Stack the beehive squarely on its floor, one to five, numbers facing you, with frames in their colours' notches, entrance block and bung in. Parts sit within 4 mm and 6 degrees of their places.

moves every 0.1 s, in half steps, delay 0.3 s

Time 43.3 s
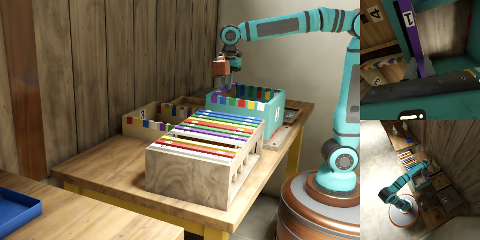C518 R553599676500600500589500455019

hold
R501498502500500500510
R501498502500500500508
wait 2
R502498499
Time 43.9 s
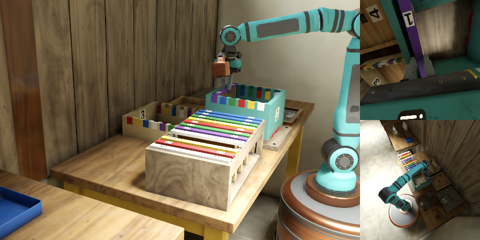C518 R554599675500600500589500455029

hold
hold
hold
hold
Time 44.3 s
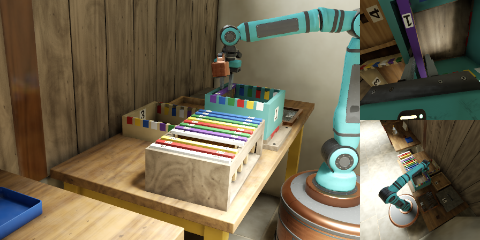C518 R553599676500600500589500455027

R500486500
R497476503
R481476512
R463486521
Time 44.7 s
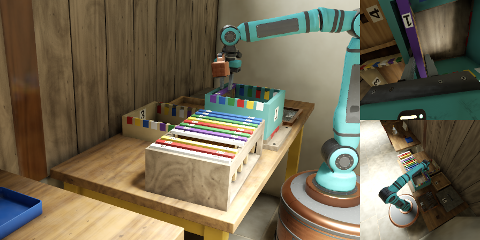C518 R553599676500600500589500455027

R445494530
R436498534
R440498532
R448502527
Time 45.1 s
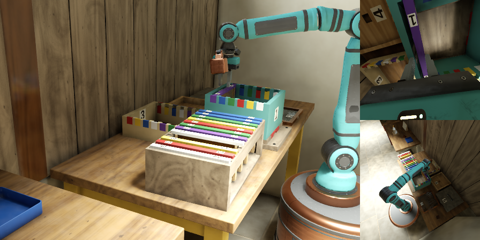C518 R550596677500600500589500455027

R467516520
R483528511
R499534503
R509526496
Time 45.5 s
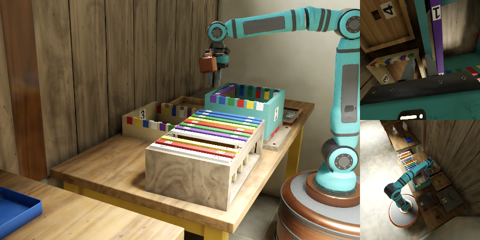C518 R539597683500600500589500455027

R516514492
R520504490
hold
R509498496
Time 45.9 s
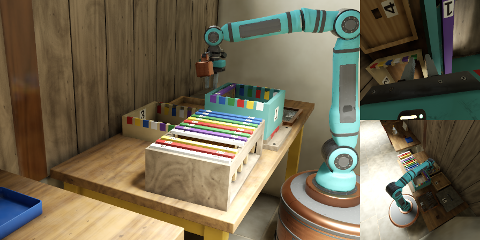C518 R538602683500600500589500455027

hold
hold
hold
R500496500
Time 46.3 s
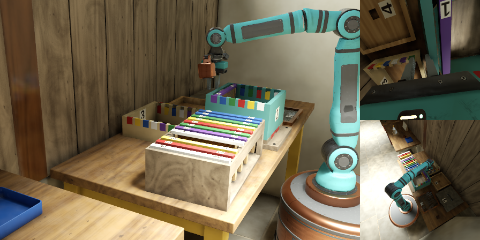C518 R540602683500600500589500455027

R498492501
R498478501
R500460500
R501434497500502500500
R503412492500504500500
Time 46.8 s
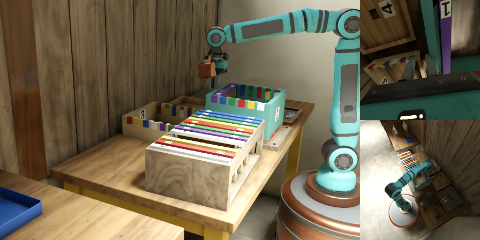C518 R539601683500600500589500455027

R507410480500512500500
R512422465500520500500
R514452449500530500500
R514478437500536500500
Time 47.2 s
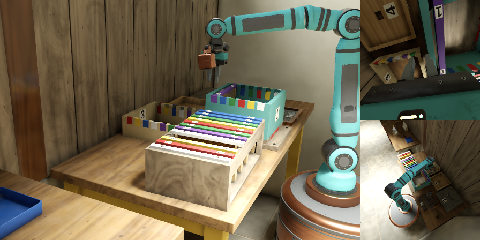C518 R539589681500600500588500453027

R513500430499542498500
R514510426500544500500
R513514424500546500500
R513514424500546500500
